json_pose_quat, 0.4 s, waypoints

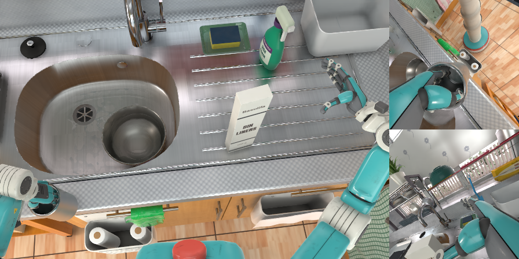R 419 -293 1069, 29 95 -7, 96 -29 0, 63, tips 10 -25 70, 14 87 70, 2 88 71, -8 88 69, -21 83 54. L 298 335 852, -8 59 -80, -12 79 60, 46, tips 14 -32 78, 15 -82 76, 4 -94 74, -9 -86 74, -14 -25 36. Camera 102 -11 1676, 38 -4 -92, -11 -99 0
{"right": {"position": [0.419, -0.293, 1.069], "rotation": [0.405, -0.590, -0.434, -0.548], "gripper": 0.063, "thumb": [0.010, -0.025, 0.070], "index": [0.014, 0.087, 0.070], "middle": [0.002, 0.088, 0.071], "ring": [-0.008, 0.088, 0.069], "little": [-0.021, 0.083, 0.054]}, "left": {"position": [0.298, 0.335, 0.852], "rotation": [0.016, 0.070, -0.947, -0.313], "gripper": 0.046, "thumb": [0.014, -0.032, 0.078], "index": [0.015, -0.082, 0.076], "middle": [0.004, -0.094, 0.074], "ring": [-0.009, -0.086, 0.074], "little": [-0.014, -0.025, 0.036]}}

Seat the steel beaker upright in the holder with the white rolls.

{"right": {"position": [0.418, -0.293, 1.069], "middle": [0.003, 0.087, 0.072], "little": [-0.021, 0.084, 0.054]}, "left": {"position": [0.248, 0.324, 0.838], "rotation": [-0.043, -0.055, -0.945, -0.319], "gripper": 0.063, "thumb": [0.031, 0.016, 0.076], "index": [0.015, -0.081, 0.076], "middle": [0.003, -0.101, 0.067], "ring": [-0.015, -0.095, 0.064]}}
